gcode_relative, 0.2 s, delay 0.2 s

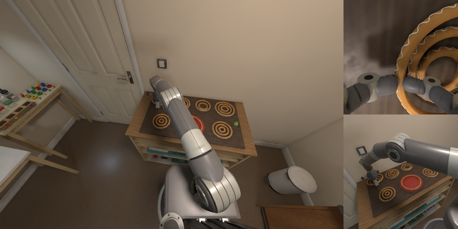R 772 273 46, 8 -1 -100, 98 -16 8, 5, tips 0 -16 158, 30 96 176, 0 12 161, -30 98 175. Base. Camera 15 157 872, 61 0 -79, 0 -100 0

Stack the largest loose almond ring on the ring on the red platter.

G91 G1 X-4.6 Y-3.4 Z12.5 A-0.4 B-1.6 C0.0 S0.0
M100 (ring) 0.0 -1.5 0.6
